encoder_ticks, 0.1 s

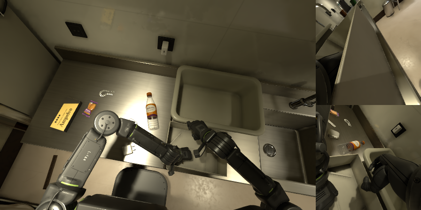R joints 84 75 -72 132 82 -67 27, 430 -211 974, -1 0 -100, 84 54 0, 11, tips 14 23 90, 14 56 91, 5 36 62, -9 34 55, -18 33 50. L joints 91 -7 -112 102 56 -40 51, 325 -217 806, 0 0 -100, -24 97 0, 0, tips 13 -31 91, 16 -44 92, 6 -37 58, -8 -35 51, -18 -34 46. Torso joints 637. Base. Camera 251 -51 1666, 38 2 -92, 16 -99 5
3007,2902,1232,3554,2976,1286,2359,11,14,23,90,14,56,91,5,36,62,-9,34,55,-18,33,50,3086,1969,778,3203,2690,1591,2633,0,13,-31,91,16,-44,92,6,-37,58,-8,-35,51,-18,-34,46,637,0,0,2048

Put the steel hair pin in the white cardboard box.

3000,2920,1242,3464,3068,1307,2167,11,14,23,90,15,57,91,5,36,62,-9,33,55,-18,32,51,3086,1969,778,3203,2690,1591,2633,0,14,-29,91,16,-46,92,6,-37,58,-8,-35,50,-18,-34,47,637,0,0,2048
